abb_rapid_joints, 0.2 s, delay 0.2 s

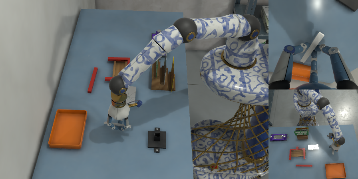R joints -31 68 0 59 -1 52 -52, 587 306 55, 2 -1 -100, 13 99 0, 11, tips 0 -19 147, 7 8 143, -7 8 143. Torso joints 579. Base. Camera 469 1304 1296, 4 -70 -71, -100 -6 0
MoveAbsJ [-30.5,67.7,-0.2,59.4,-0.7,52.2,-51.8], vmax, fine, tool0;
g_MoveTo 10.9;
Set_thumb [0.0,-19.0,146.5];
Set_index [6.7,8.1,143.0];
Set_middle [-7.3,8.1,142.9];
Set_torso [578.7];
Set_base [0.0,0.0,0.0];

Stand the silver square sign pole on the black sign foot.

MoveAbsJ [-38.3,53.9,-7.6,84.7,3.2,29.1,-29.9], vmax, fine, tool0;
g_MoveTo 0.0;
Set_thumb [0.0,-6.8,141.3];
Set_index [3.2,1.5,139.9];
Set_middle [-3.2,1.8,139.5];
